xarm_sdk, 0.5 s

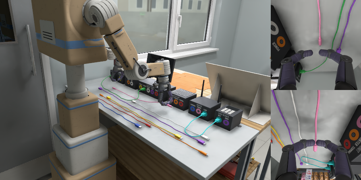R 409 -328 850, 1 -27 -96, 100 0 1, 1, tips 0 -10 130, 0 8 130. L 408 184 863, 0 26 -97, -100 -1 0, 14, tips 0 16 130, 0 -15 130. Base. Camera -464 -1047 1373, 61 71 -36, 76 -65 2
right.set_servo_cartesian([408.6, -328.4, 850.1, 179.5, 15.4, 89.7])
right.set_gripper_position(10)
right.move_thumb(0.0, -10.1, 129.7)
right.move_index(0.0, 7.9, 130.4)
left.set_servo_cartesian([408.5, 184.0, 863.4, -180.0, 15.0, -89.7])
left.set_gripper_position(98)
left.move_thumb(0.0, 15.8, 129.8)
left.move_index(0.0, -15.3, 130.5)
base.move(0.0, 0.0, 0.0)

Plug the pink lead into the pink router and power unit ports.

right.set_servo_cartesian([408.3, -329.4, 849.8, 179.5, 15.4, 89.7])
right.set_gripper_position(3)
right.move_thumb(0.0, -7.9, 128.5)
right.move_index(0.0, 3.9, 128.3)
left.set_servo_cartesian([408.2, 182.6, 863.9, -179.9, 15.0, -89.7])
left.set_gripper_position(95)
left.move_thumb(0.0, 15.4, 130.2)
left.move_index(0.0, -14.9, 130.7)
base.move(0.3, -135.3, 0.1)
